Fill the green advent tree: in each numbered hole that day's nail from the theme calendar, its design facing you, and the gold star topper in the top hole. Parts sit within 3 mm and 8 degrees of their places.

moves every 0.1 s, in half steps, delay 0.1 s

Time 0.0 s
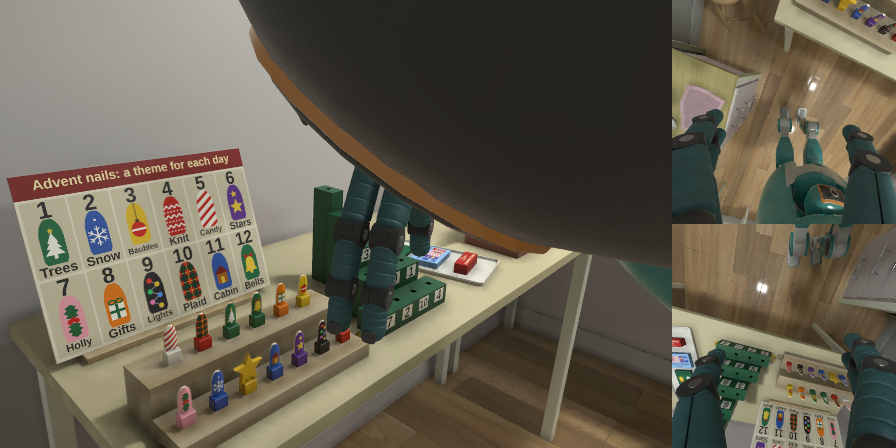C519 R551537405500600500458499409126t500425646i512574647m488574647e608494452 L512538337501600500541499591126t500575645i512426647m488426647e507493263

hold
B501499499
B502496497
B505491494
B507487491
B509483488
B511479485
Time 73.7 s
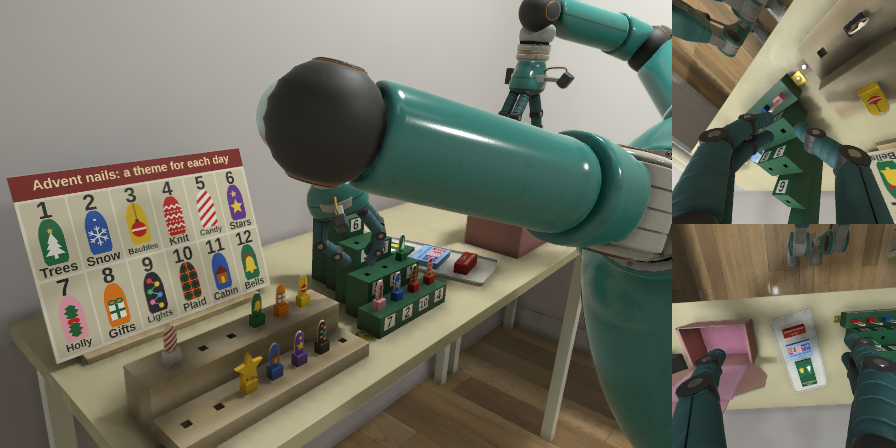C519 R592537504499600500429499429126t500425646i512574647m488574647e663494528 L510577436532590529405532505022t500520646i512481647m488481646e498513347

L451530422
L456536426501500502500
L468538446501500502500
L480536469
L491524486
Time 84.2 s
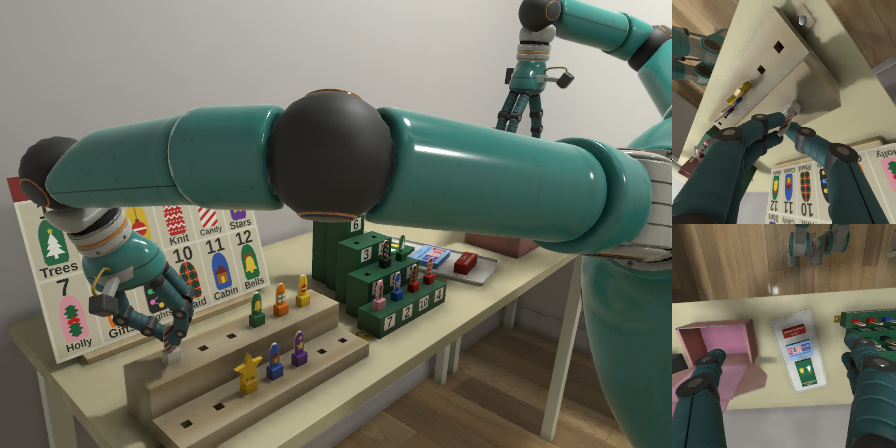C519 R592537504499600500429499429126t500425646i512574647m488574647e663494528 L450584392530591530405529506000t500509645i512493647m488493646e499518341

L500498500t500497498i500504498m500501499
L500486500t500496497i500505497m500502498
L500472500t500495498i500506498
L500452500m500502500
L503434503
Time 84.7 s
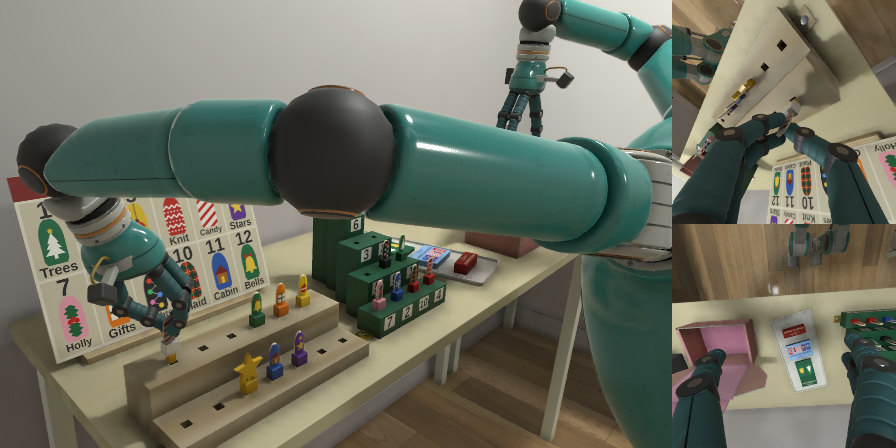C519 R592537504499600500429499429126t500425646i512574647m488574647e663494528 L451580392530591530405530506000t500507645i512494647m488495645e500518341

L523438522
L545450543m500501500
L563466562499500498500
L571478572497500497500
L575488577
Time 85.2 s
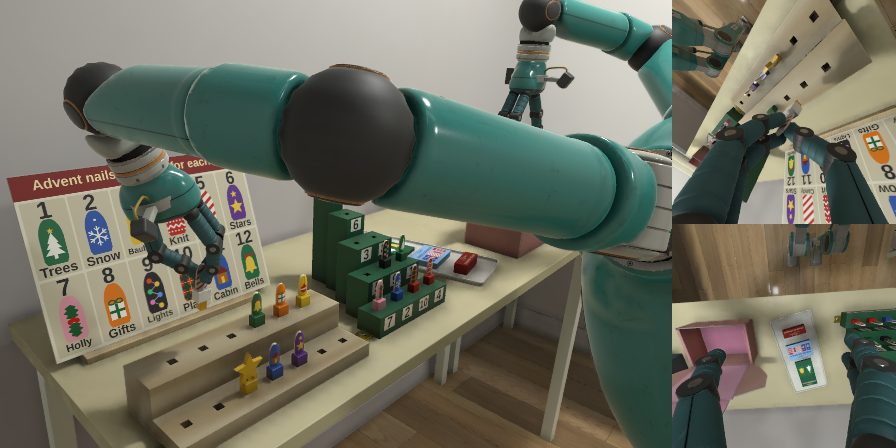C519 R593537504500600500429499429126t500425646i512574647m488574647e663494528 L461566403530591530405530505000t500507645i512494647m488496645e502514338

L574492575499502496500
L576494575e495490517
L576498575499500496500
L576500575
L574504575499500496500
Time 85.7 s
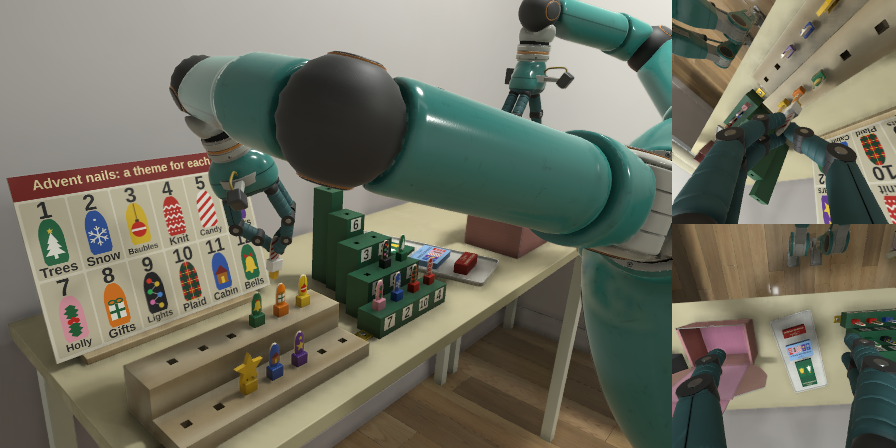C519 R593537504500600500429499429126t500425646i512574647m488574647e663494528 L484565426533591527406533505000t500507645i512494647m488496645e500512343

L574506575
L574508575499500498500
L574512575499502496500
L573514573499502496500e485496563
L573522573e488494566
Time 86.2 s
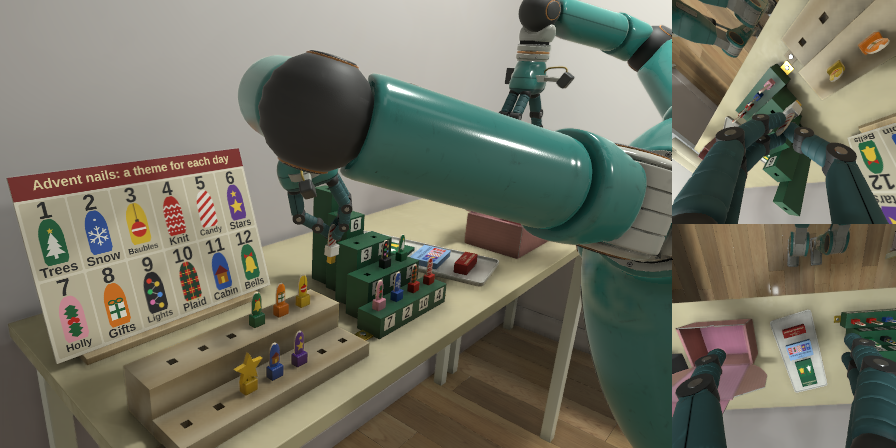C519 R593537504500600500429500429126t500425646i512574647m488574647e663494528 L503567444536590525407535506000t500507645i512494647m488496645e496512354

L569530568499500498500
L549540548
L530538530
L511524513500500500500
L503510503
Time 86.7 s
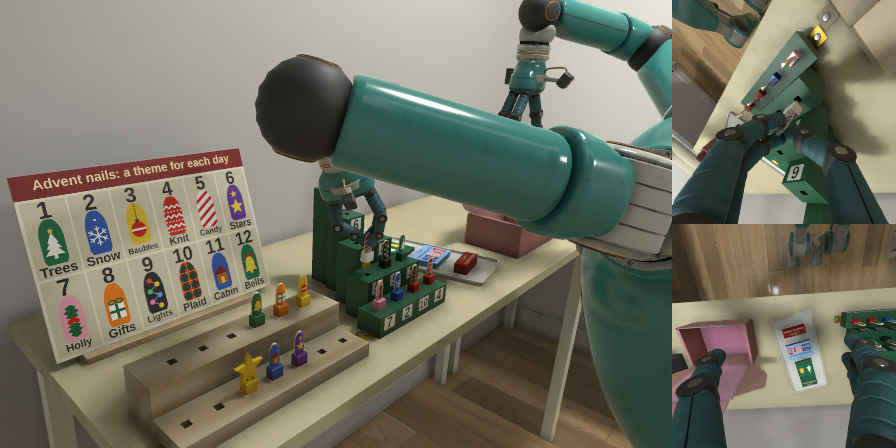C519 R592537504500600500429500429126t500425646i512574647m488574647e663494528 L517576458537590524407536506000t500507645i512494647m488496645e494513369

Li500507497
L499500498
hold
L499502498499502498500
L500506500499504496500
L500506500
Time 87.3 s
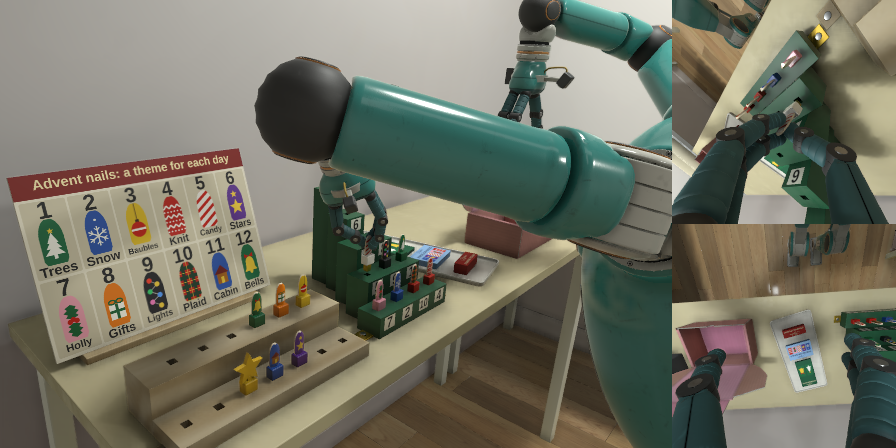C519 R592537504499600500429499429126t500425646i512574647m488574647e663494528 L517577458537590524407537506000t500507645i512494647m488496645e493513370

L500506500
L500508500
L500510500
L500512500
L500514500
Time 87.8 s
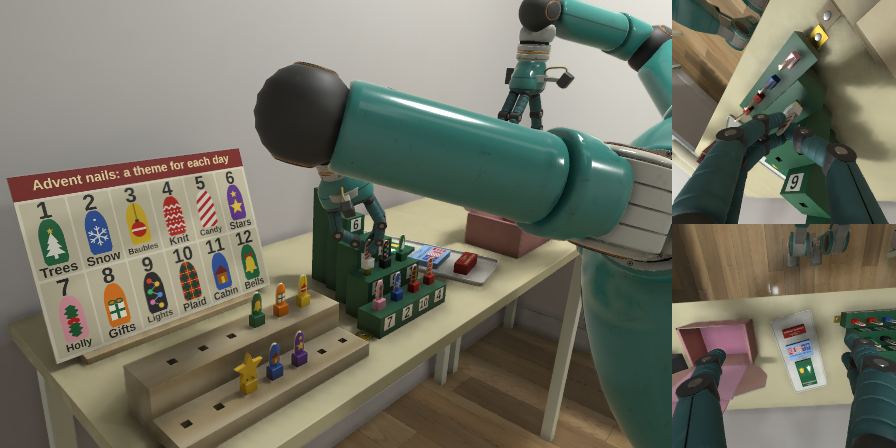C519 R593537504499600500429499429126t500425646i512574647m488574647e663494528 L517579458538589523408538507000t500507645i512494647m488496645e493515370

L500516500
L500514500
hold
hold
Lt500497499i500505498
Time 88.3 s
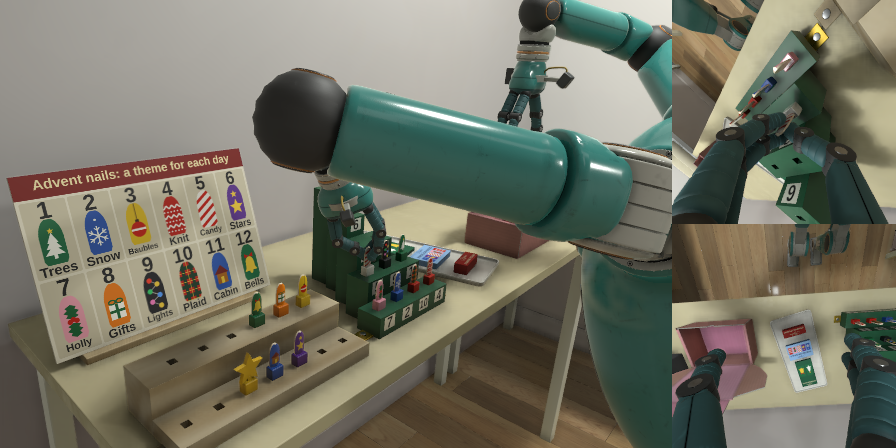C519 R593537504499600500429499429126t500425646i512574647m488574647e663494528 L517582458538589523408538507000t500507645i512494647m488496645e493516371

L500500500t500499500i500502500
Lt500501500i500499500m500499500
Lt500502500i500498500m500497500
L500500500t500504499i500497499m500496500
L500496500t500505500i500496500m500495500
L500488500t500513500i500487500m500489501
L499480498t500509501i500489500m500489501
L494468494
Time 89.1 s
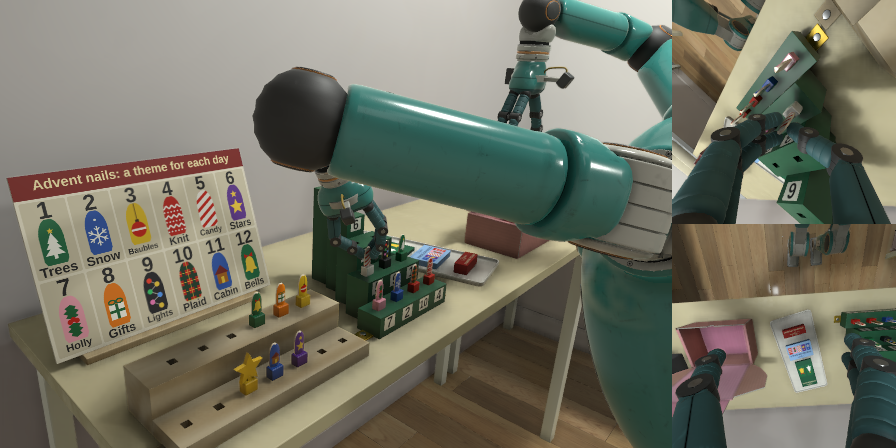C519 R592537504500600500429499429126t500425646i512574647m488574647e663494528 L517581458538589523408538507007t500514645i512489647m488490645e493515371

L484460485i500497500
L464466466503500501500
L444478446503498503500
L434488435504498505500m500499500
L431494433504498505500
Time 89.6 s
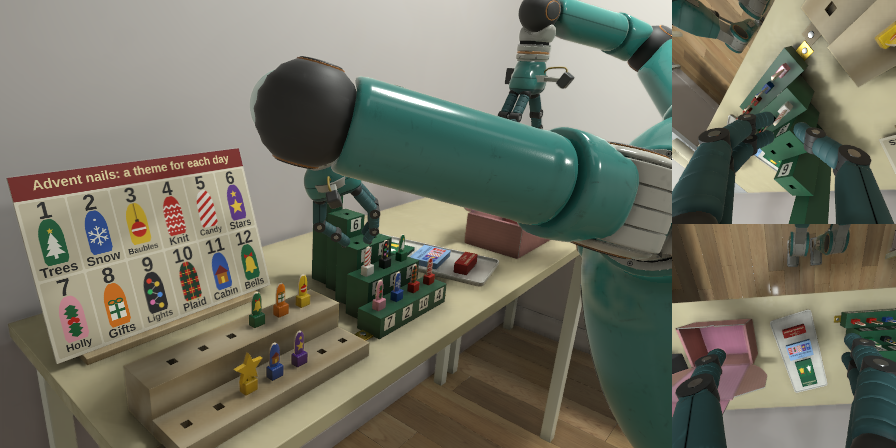C519 R593537505499600500429499429126t500425646i512574647m488574647e663494528 L509573451537590524407537507021t500520646i512481647m488482646e494513362

L431500433504498505500
L431504433504498505500
L432508435504498505500
L436514436502498506500
L450520450501498504500
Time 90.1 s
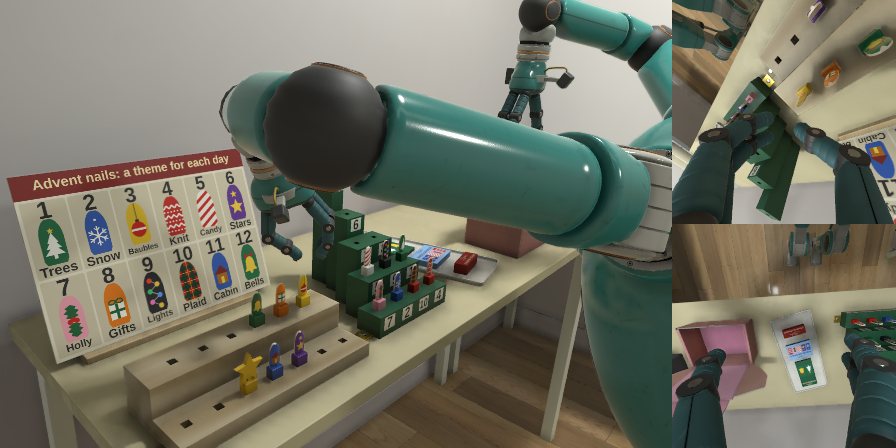C519 R593537504499600500429499429126t500425646i512574647m488574647e663494528 L490573432532590529405532506022t500520646i512481647m488481646e499514345

L467522467501500504500
L484516485501500502500
hold
hold
hold
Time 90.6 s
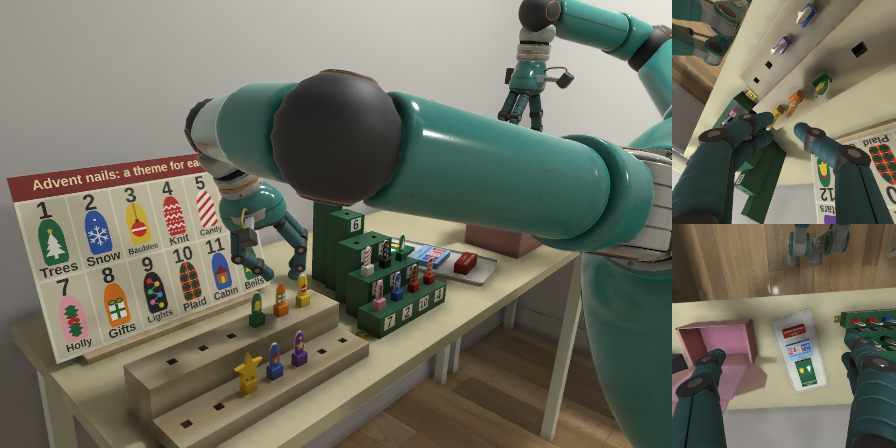C519 R592537504499600500429499429126t500425646i512574647m488574647e663494528 L482577424530590530405530506022t500520646i512481647m488481646e500515341

hold
hold
L501500502
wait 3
L500512500t500495500i500506500m500504500
L498522501
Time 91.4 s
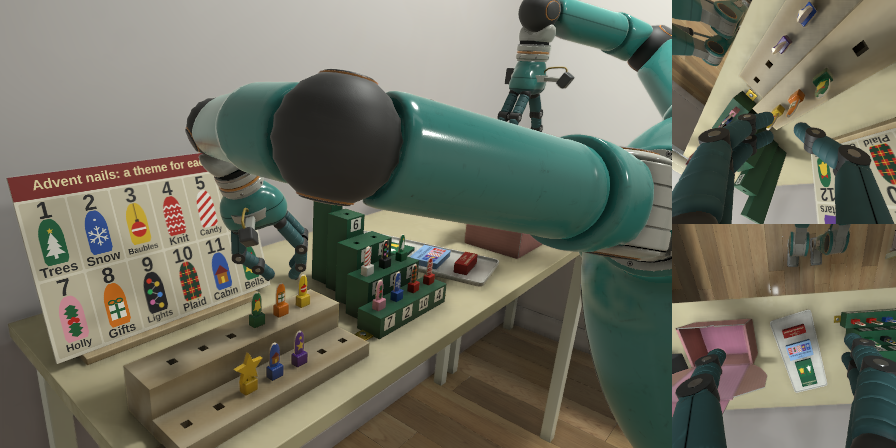C519 R592537504499600500429499429126t500425646i512574647m488574647e663494528 L482577425530590530405530506022t500520646i512481647m488481646e500515341

L499528503t500495500m500504500e498500505
L500526500t500495500i500506500m500504500e499500503
L500520500t500495500i500506500m500504500e499500503
L500516500t500495500i500506500m500504500
Lt500495500i500506500m500504501
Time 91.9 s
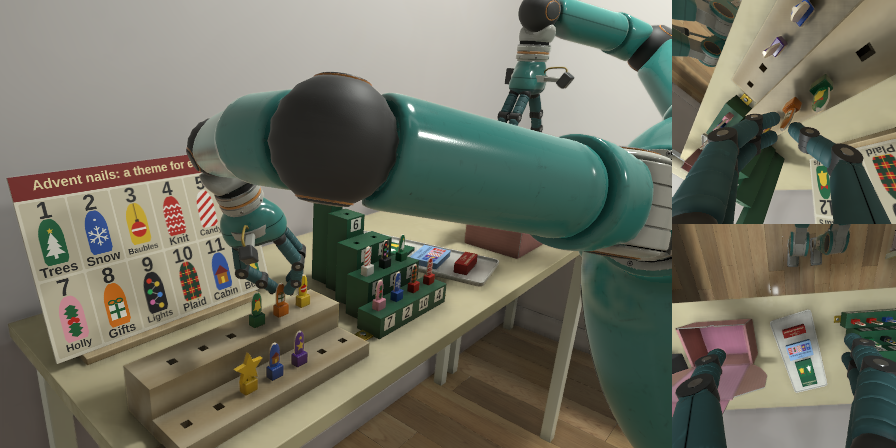C519 R593537504500600500429499429126t500425646i512574647m488574647e663493528 L482583425530590530405530506008t500513646i512489647m488486646e500515342

L500504500t500495500i500506500m500504501
Lt500495500m500505500
Lt500500499i500501499m500506499
Lt500497499i500504498m500503499
Lt500494497i500507497m500503498
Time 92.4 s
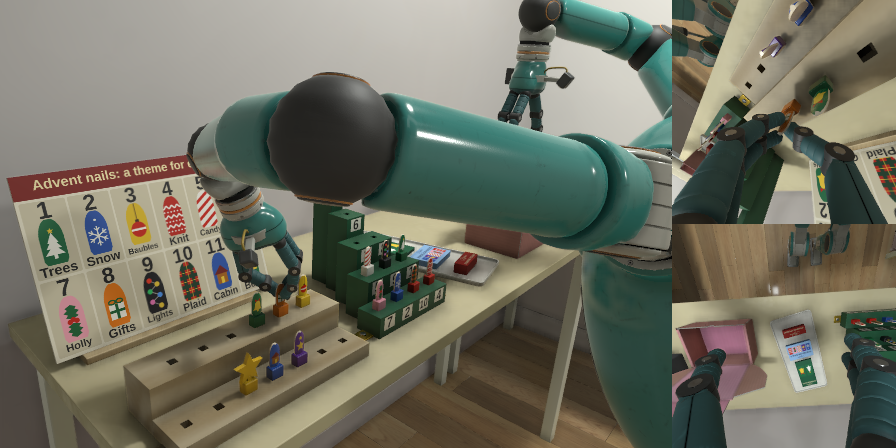C519 R593537504500600500429499429126t500425646i512574647m488574647e663493528 L482584425530590530405530506000t500508646i512493648m488492647e500515342

L500498500i500506497
L500488500i500507498m500502499
L500474500
L501454502
L505438507i500507497
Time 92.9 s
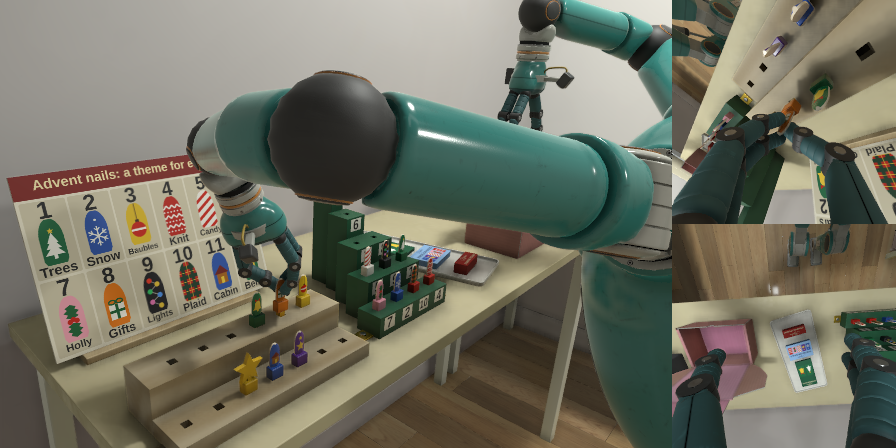C519 R592537504499600500429499429126t500425646i512574647m488574647e663493528 L482581425530590530405530506000t500507645i512494647m488495645e500515342

L518430527
L535432549497500499500
L547446566497500497500
L553462576497500497500
L557476581499502496500e485484565
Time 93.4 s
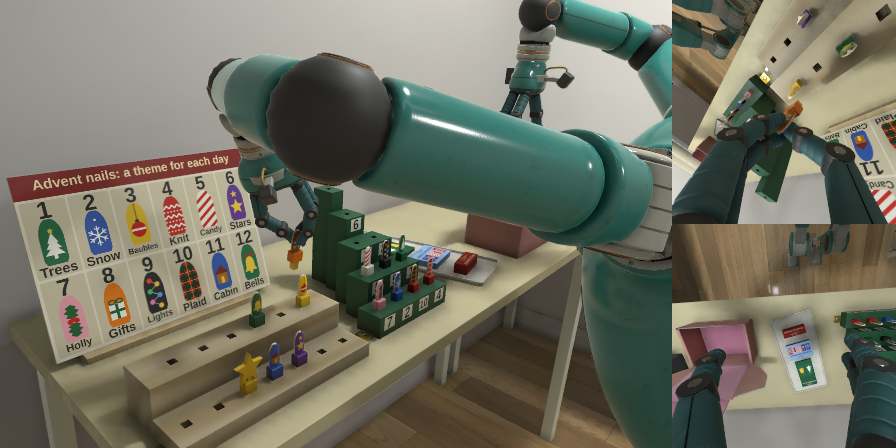C519 R593537504499600500429499429126t500425646i512574647m488574647e663493528 L489564434531591529405530505000t500507645i512494647m488495645e498512347

L558484583499502496500e487484571
L558490583497500497500
L559496585497500497500
L558500583499500496500
L557506581499500496500
